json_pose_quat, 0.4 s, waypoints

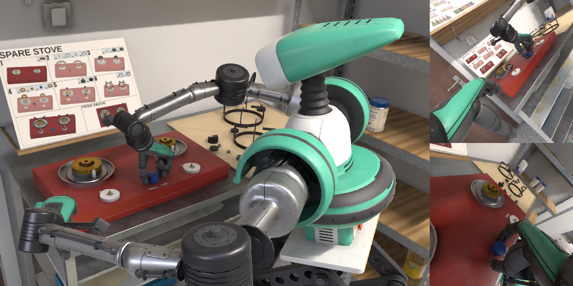R 488 40 83, 1 3 -100, -21 -98 -3, 45, tips 16 16 125, 24 77 125, 6 77 125, -10 41 63, -21 38 57. L 478 382 120, 23 -32 -92, -52 76 -39, 90, tips 15 6 125, 21 -99 126, 4 -99 125, -12 -100 122, -28 -99 104. Base. Camera -115 938 729, 38 -81 -44, -89 -44 5
{"right": {"position": [0.488, 0.040, 0.083], "rotation": [0.015, -0.994, 0.108, -0.004], "gripper": 0.045, "thumb": [0.016, 0.016, 0.125], "index": [0.024, 0.077, 0.125], "middle": [0.006, 0.077, 0.125], "ring": [-0.010, 0.041, 0.063], "little": [-0.021, 0.038, 0.057]}, "left": {"position": [0.478, 0.382, 0.120], "rotation": [0.063, -0.292, 0.935, -0.190], "gripper": 0.090, "thumb": [0.015, 0.006, 0.125], "index": [0.021, -0.099, 0.126], "middle": [0.004, -0.099, 0.125], "ring": [-0.012, -0.100, 0.122], "little": [-0.028, -0.099, 0.104]}, "base": [0.000, 0.000, 0.000]}

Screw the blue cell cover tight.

{"right": {"position": [0.491, 0.038, 0.082], "rotation": [0.006, -1.000, -0.004, 0.000], "gripper": 0.046, "middle": [0.006, 0.076, 0.125], "ring": [-0.010, 0.041, 0.066], "little": [-0.021, 0.039, 0.059]}, "left": {"position": [0.479, 0.381, 0.121], "index": [0.021, -0.100, 0.126], "little": [-0.028, -0.100, 0.105]}}
